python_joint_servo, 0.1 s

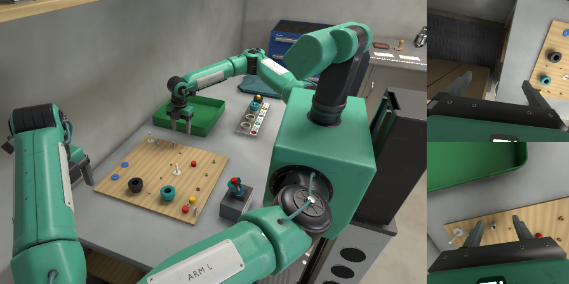R joints 95 49 -100 101 -88 83 -34, 590 -261 91, -1 -1 -100, -100 6 1, 62. L joints 104 57 -84 100 -80 105 -136, 571 340 278, 1 0 -100, 0 -100 0, 110. Torso joints 549. Camera 118 619 767, 27 -75 -60, -94 -35 2
right.servo_j([1.656, 0.852, -1.754, 1.771, -1.538, 1.452, -0.601])
right.gripper.move(0.062)
left.servo_j([1.808, 0.997, -1.469, 1.743, -1.398, 1.835, -2.367])
left.gripper.move(0.110)
torso.move(0.549)

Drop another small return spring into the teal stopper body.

right.servo_j([1.644, 0.768, -1.750, 1.709, -1.535, 1.440, -0.579])
left.servo_j([1.805, 0.999, -1.470, 1.748, -1.400, 1.830, -2.365])
torso.move(0.551)
